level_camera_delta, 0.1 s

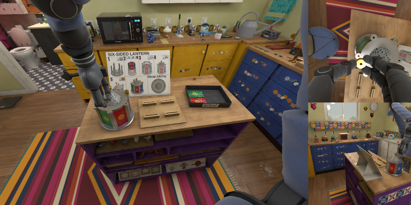R -208 336 373, -1 99 12, -22 -12 97, 12, tips 0 -18 176, 15 18 177, -15 16 177. Camera 555, 0 68 73, 100 0 0

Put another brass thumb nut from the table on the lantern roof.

R500525502499500501488t500505498i500495498m500497499
